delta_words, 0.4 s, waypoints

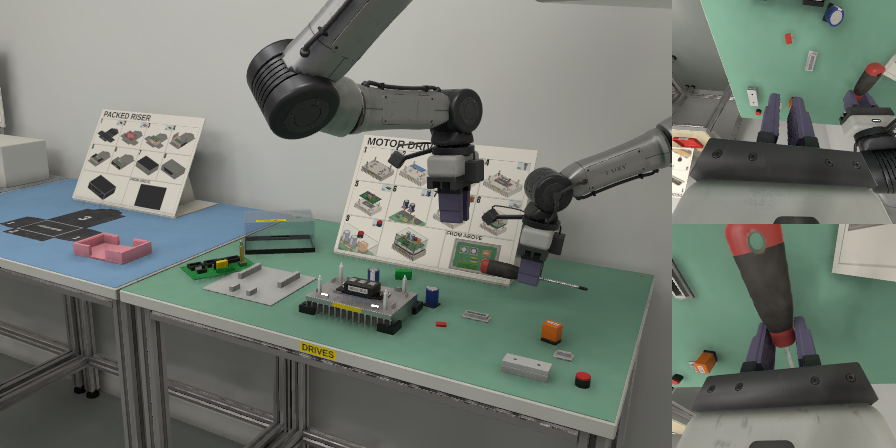R 382 445 1191, -10 99 3, 41 1 91, 27. L 205 290 1068, 7 99 -8, 58 2 81, 14. Base. Camera 1349, 0 28 96, 100 -1 0

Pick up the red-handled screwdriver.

R left 82 up 81 away 6 tipnear 1 ccw 14 tipleft 14 close 9 L left 55 up 52 away 39 tipnear 9 ccw 21 tipright 11 open 34 B500500500
